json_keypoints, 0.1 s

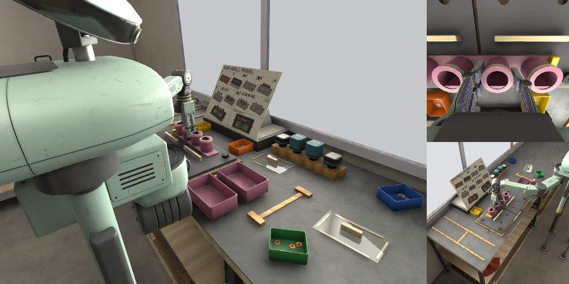R 580 550 73, 0 0 -100, 2 100 0, 52. Base. Camera 96 -447 514, 48 77 -42, 83 -55 -7
{"arm": {"points": [580.7, 550.0, 193.3, 579.7, 514.2, 73.3, 580.9, 585.8, 73.3]}, "base": [0.0, 0.0, 0.000]}

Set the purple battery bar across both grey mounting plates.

{"arm": {"points": [580.8, 550.3, 193.6, 579.9, 519.9, 73.6, 580.9, 580.3, 73.5]}, "base": [0.0, 0.2, 0.000]}
